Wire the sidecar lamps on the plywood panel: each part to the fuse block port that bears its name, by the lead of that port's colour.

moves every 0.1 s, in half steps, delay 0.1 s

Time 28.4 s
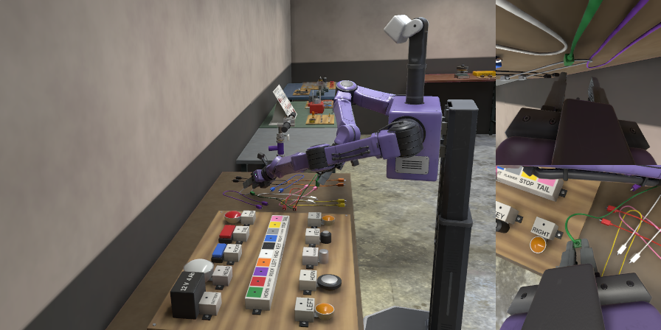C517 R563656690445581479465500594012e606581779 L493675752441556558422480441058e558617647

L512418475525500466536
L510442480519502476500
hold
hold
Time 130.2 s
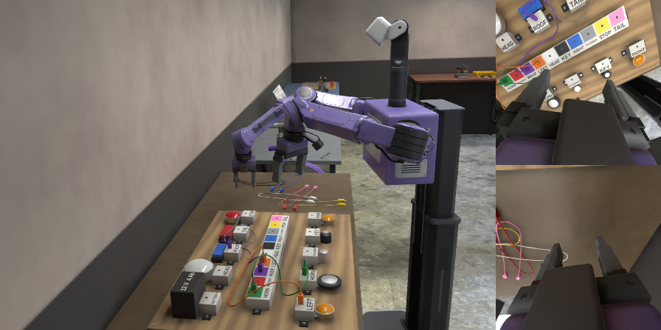C517 R491668711500600510400500507060e556585750 L527620605487598516574499567094e599579545

R506500386477508501500e488514460
R504500430489504501500
hold
hold
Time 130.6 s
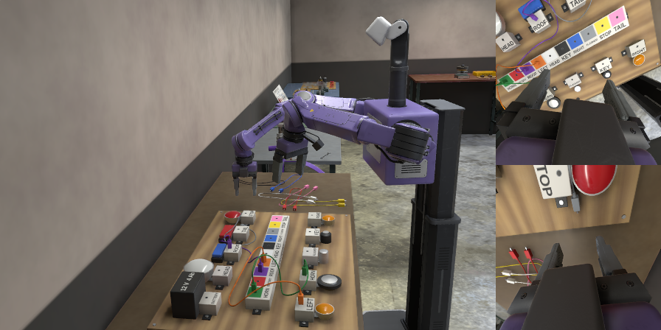C517 R491668696500600500401500511060e554587744 L527620605487598516574499567094e599579545

hold
hold
R500500500
R500502497500500500468
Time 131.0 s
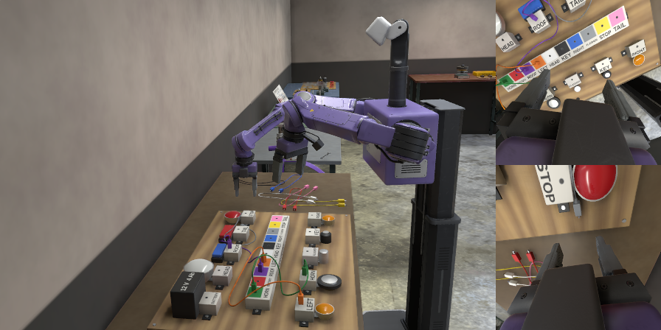C517 R491668696500600500401500511060e554587744 L527620605487598516574499567094e599579545

R497506489
R493516475
R486542450
R483564433
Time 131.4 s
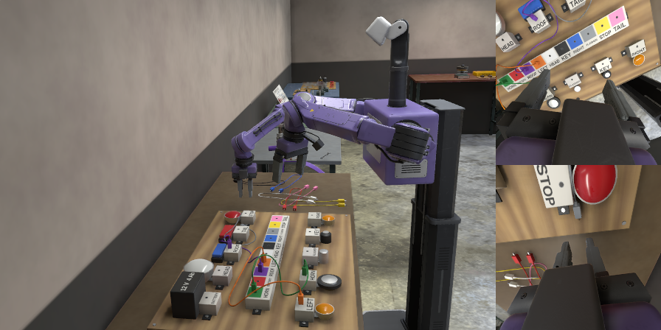C517 R490670693500600500401500511028e554589740 L527620605487598516574499567094e599579545

R486576444
R492568471
R497548494
R500528503
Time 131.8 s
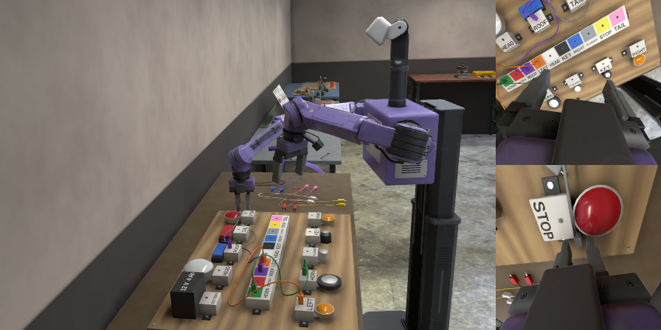C517 R488682684501600500401501511028e553599729 L527620605487598516574499567094e599579545

hold
hold
hold
hold
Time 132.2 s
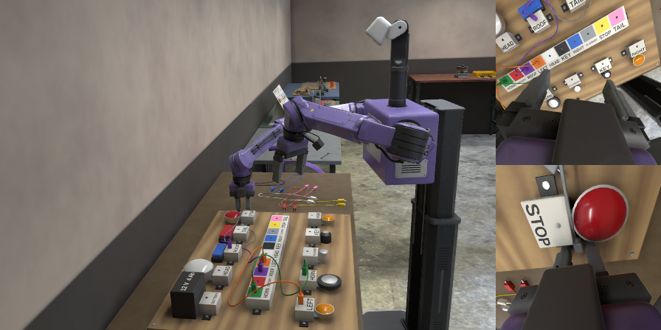C517 R488684685500600500401500511028e553600729 L527620605487598516574499567094e599579545

hold
R500502500500500500472
R500500500
hold
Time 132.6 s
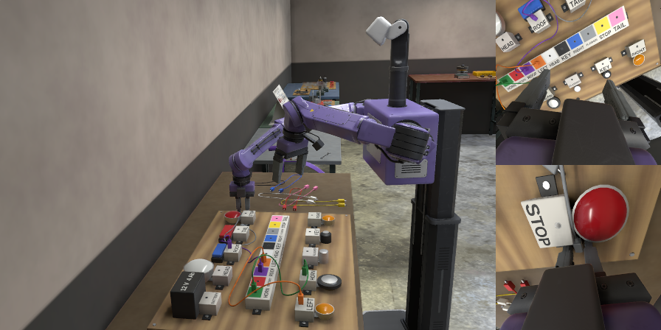C517 R488684685500600500401500511012e553600729 L527620605487598516574499567094e599580545

hold
R500498500
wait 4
R500490503
R502478510
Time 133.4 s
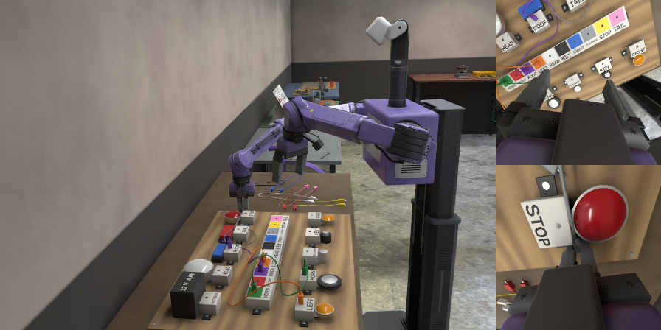C517 R488684685500600500401500511012e553599730 L527620605487598516574499567094e599579545

R504450531503500500500
R507428558508500500500e500446551
R510422593524500497500e505438551
R514430618539498495500e509442538
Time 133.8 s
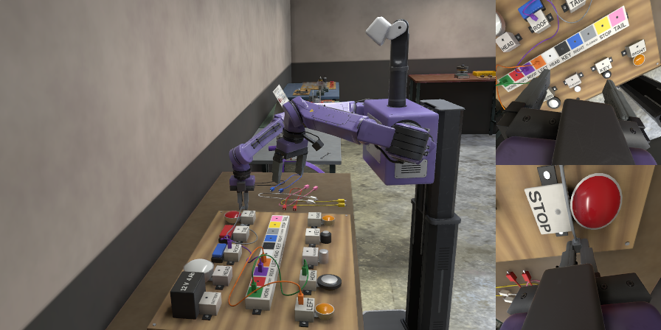C517 R489675691500600503401500511012e553591737 L527620605487598516574499567094e599579545

R511448616539500495500e508454527
R509462592531500496500e510466522
R506478559e504484520
R504488534e504490514
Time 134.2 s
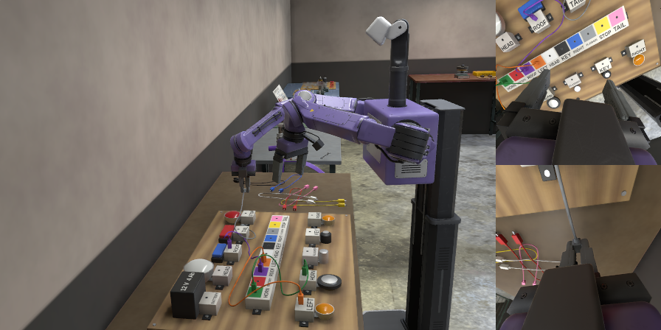C517 R491666711502597524401500510012e555584742 L527620605487598516574499567094e599579545

R502494515503500500500
hold
hold
hold
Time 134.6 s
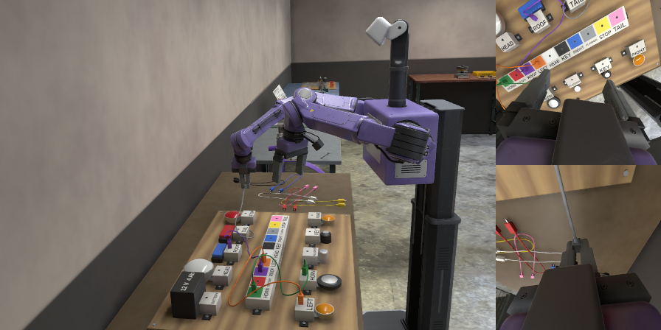C517 R491665713502597525401500510012e555583743 L527620605487598516574499567094e599580545

hold
hold
R500500500
hold
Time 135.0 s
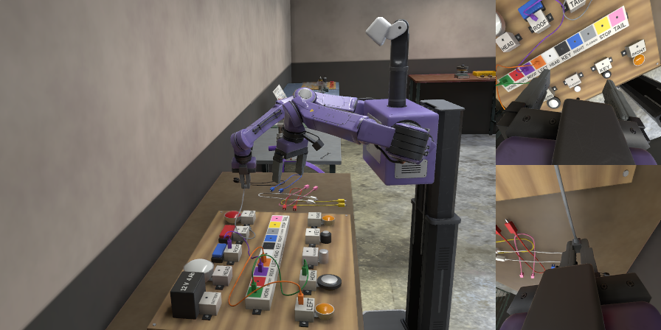C517 R491665713502597526401500510012e555583743 L527620605487598516574499567094e599580545

R499500513
R499498531
R496496572501498499500
R496496615506496500500
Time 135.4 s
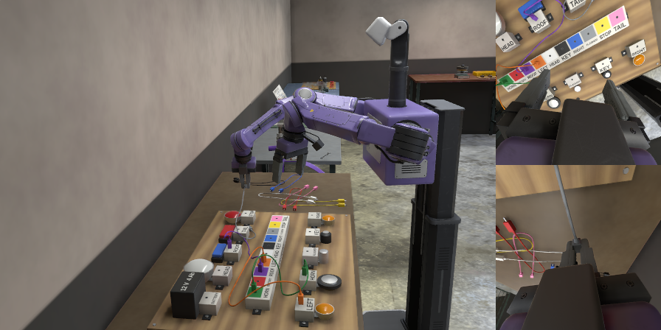C517 R491665715502597526401500510012e556582746 L527620605487598516574499567094e599580545

R493494650514490499500e522494580
R492492663521486500500
R491492667528480499500
R491496667531478499500
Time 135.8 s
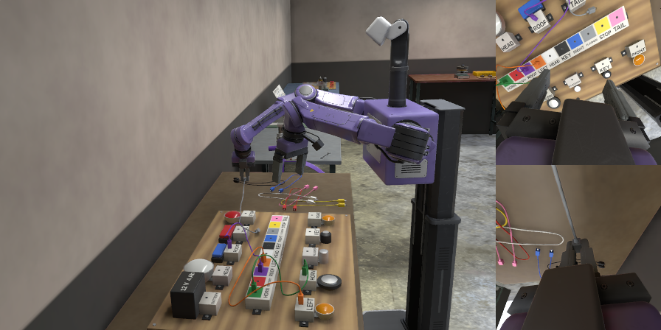C517 R490664741501594534400499504012e560581759 L527620605487598516574499567094e599579545

R493524650528482499500e516518547
R496562629521486500500
R500602592513492501500
R500620557
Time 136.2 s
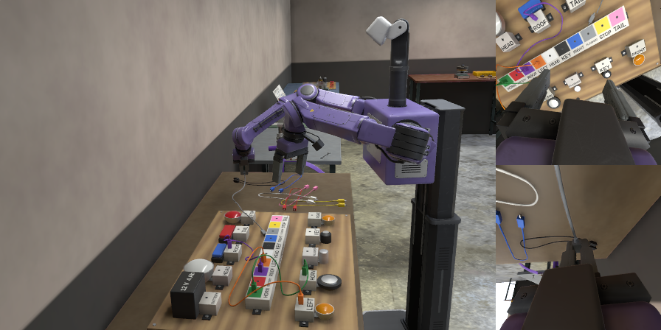C517 R489670768497588548400501493012e562586766 L527620605487598516574499567094e599579545

R501604523
R500568506501498501500
R500530497
R500510497
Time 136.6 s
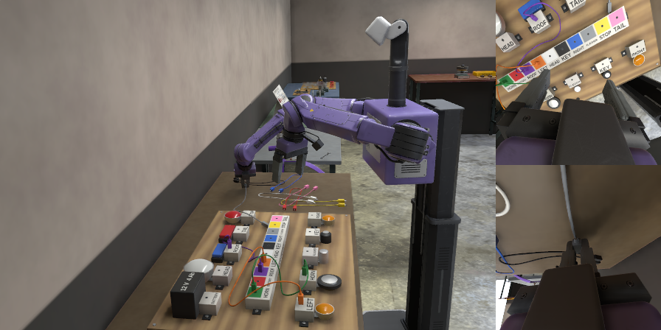C517 R489686773496587550400501491012e560594764 L527620605487598516574499567094e599579545

hold
hold
hold
R501500499500500500513
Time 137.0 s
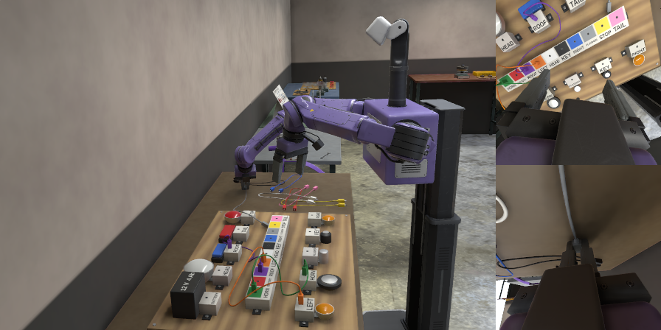C517 R489687773496587550400500491012e560594764 L527620605487598516574499567094e599579545

hold
hold
hold
hold
R500496494507500501500
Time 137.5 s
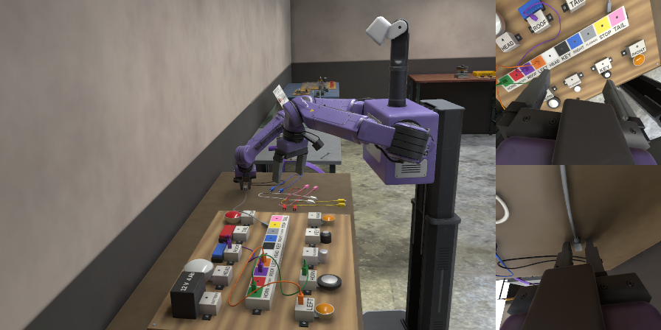C517 R489687772496587550400500491025e560594764 L527620605487598516574499567094e599579545

R502492486517500502500e489498476
R502492483537500504500e479508451
R501492490555500504500e472522426
R500496497560500506500e472536421
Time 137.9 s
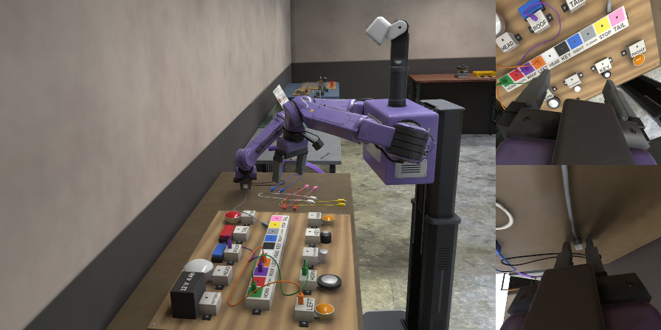C517 R489686770494572569400501491025e557595757 L527620605487598516574499567094e599579545

R499498499551500506500
R500502500531500504500
hold
R500500503504500501500
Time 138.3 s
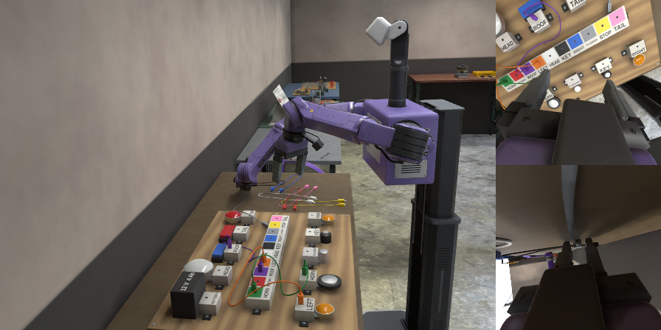C517 R489686770493558581400500491025e554600748 L527620605487598516574499567094e599579545

R501500501
hold
R500500500500500500475
R500500500
hold
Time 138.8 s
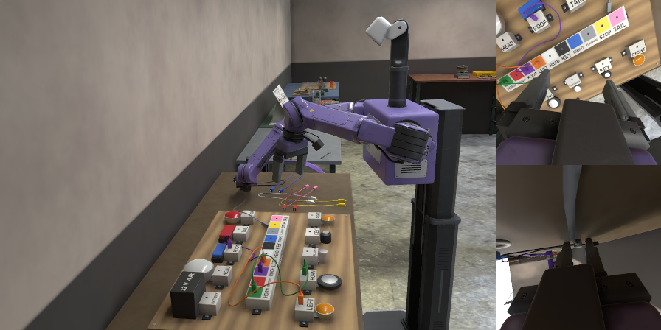C517 R489686770493558581400500491013e554600747 L527620605487598516574499567094e599579545

hold
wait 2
R500488500
R500472497497500500500
R498436493492498503500
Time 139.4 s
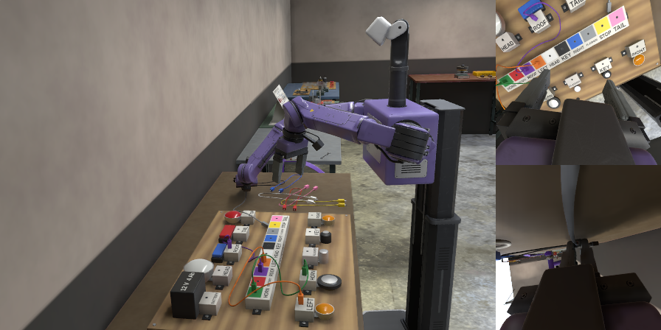C517 R489685770493558581400500491012e554598748 L527620605487598516574499567094e599580545

R498408485482500508500
R497404468465506517500e527406557
R498422449449514527500
R497452435439520531500
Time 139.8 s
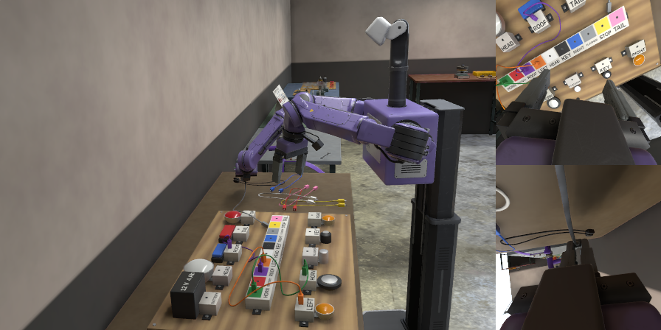C517 R489670766489568573401492493012e558583756 L527620605487598516574499567094e599579545

R494476430435526533500
R492492423436530531500
R492500417435532530500e523494546
R491502408435532530500e520504543
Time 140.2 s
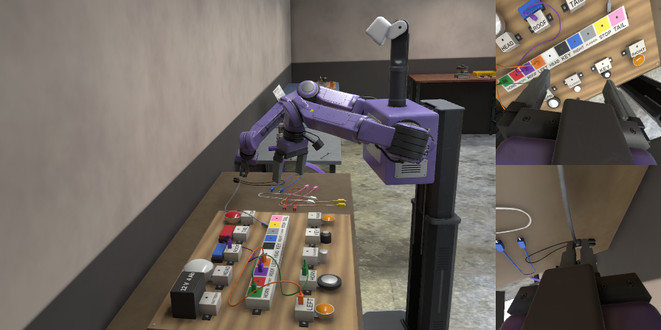C517 R488666754482588545405473516012e563577765 L527620605487598516574499567094e599579545

R491502403435534527500
R489500396436536526500
R485496389436536523500
R483494382436536520500e502514513
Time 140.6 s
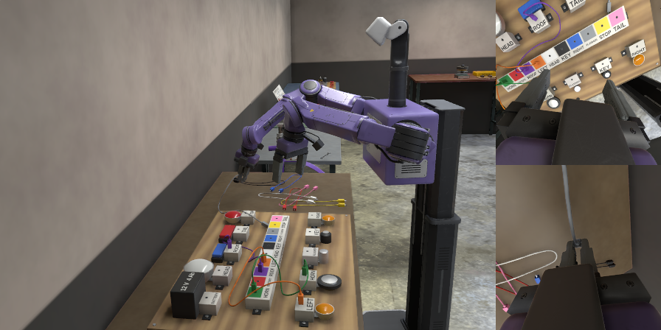C517 R486666736473595513417470547012e566578770 L527620605487598516574499567094e599580545

R483492376436536517500e497518506
R481488369436536514500e493518496
R481486364437534513500e486512482
R479480359447526511500e479512467
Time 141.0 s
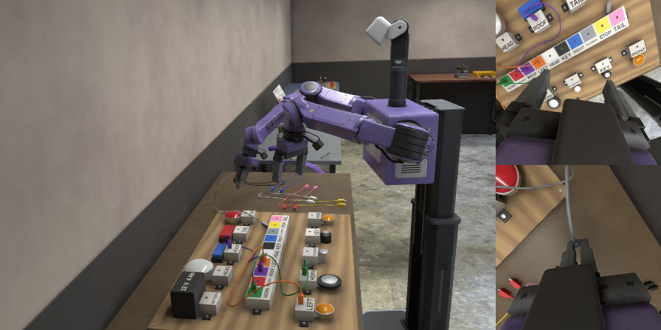C517 R482664714462591484433485573012e564581769 L527620605487598516574499567094e599580545

R478478364459516509500
R479480392475506507500
R484486426486500506500
R493492464
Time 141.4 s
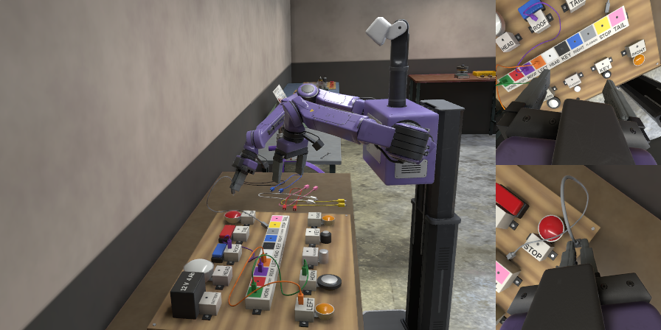C517 R478660692455583467441500581012e560582761 L527620605487598516574499567094e599580545

hold
hold
R500500500
hold
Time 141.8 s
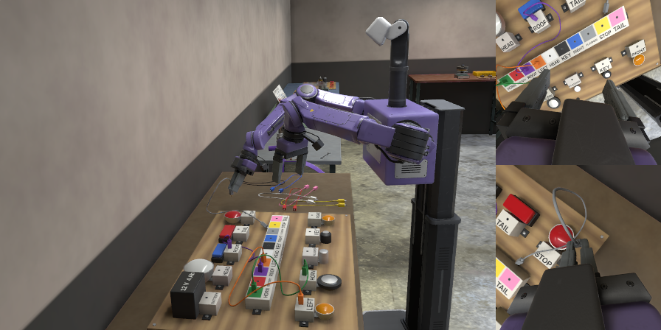C517 R478660689454582466440500580012e560582760 L527620605487598516574499567094e599580545

B500500499
B500500490
B500500474
R502500504 L500500503 B500500455
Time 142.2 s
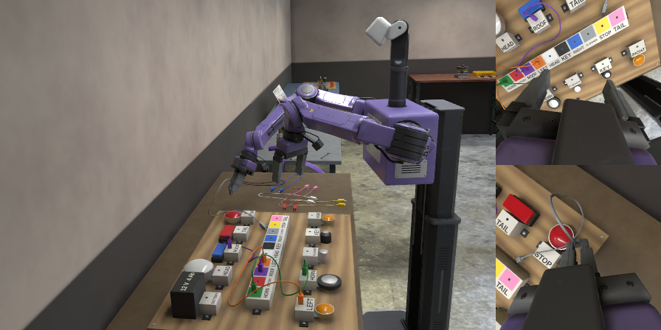C517 R478660691454582467441500581012e562582762 L526620607487598517575499566094e596580547

B500500445
R500502508 L499500507 B500500446
R500500503 B500500460
B499500480
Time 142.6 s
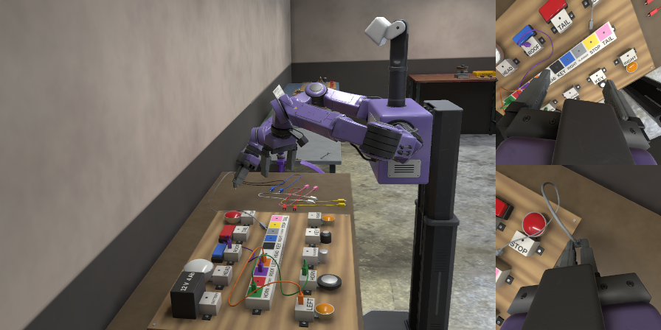C517 R483660716450582473454500589012e576582773 L518620625490598518584499554094e578579555

R500498492 L501500493 B491500496
R500498492 B477500502
L505498494 B463500503
B457500502
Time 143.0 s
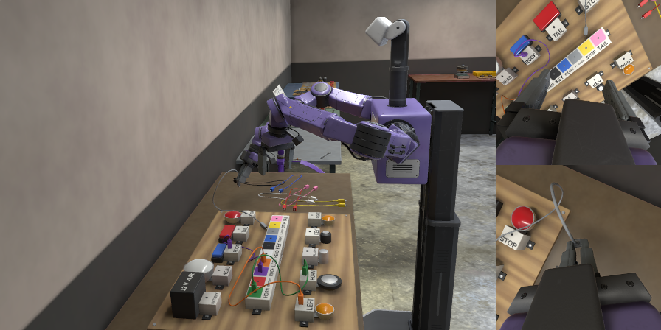C517 R488661717450583474455500589012e584582772 L521621626491598518585498553094e585580554

B461500501
B476500500
B492500494
B501500479
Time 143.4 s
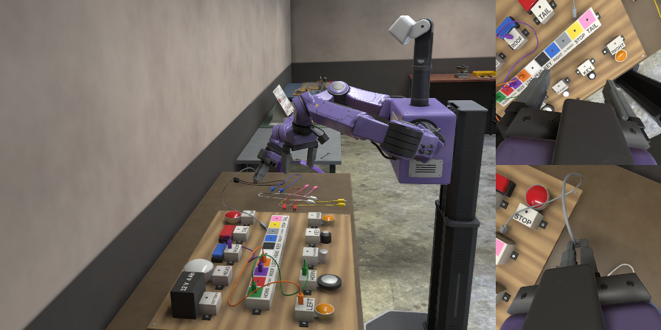C517 R504658714448582475455499589012e595582770 L538619623489598518585500553094e596580552

R489510503 L486506504 B502500459
L500498506 B501500446
R510494507 L510492507 B500500445
B499500456
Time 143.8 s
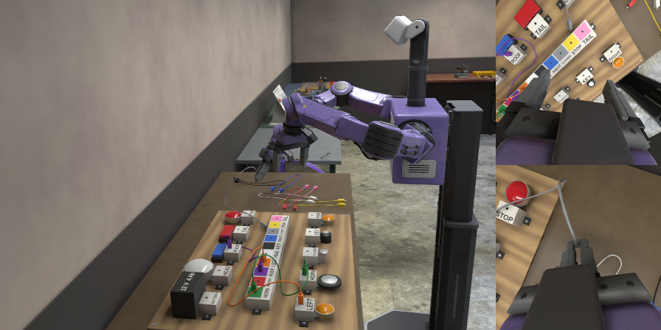C517 R507660732447582480465500594012e608582778 L530620638493598519590498543094e581579562

B499500475
hold
R495500493 L498502493
R498498496 L501500496
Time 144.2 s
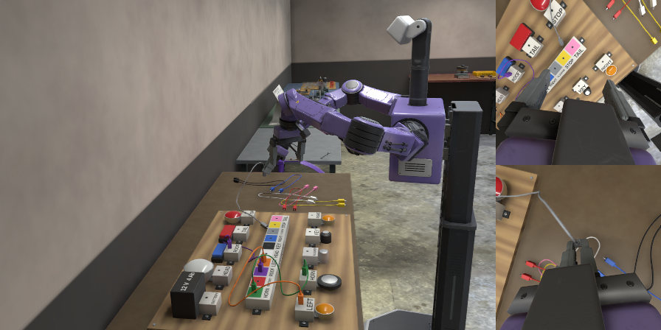C517 R512660742445582484472500596012e613582780 L529620647494598519593499537094e576579565

hold
hold
hold
hold
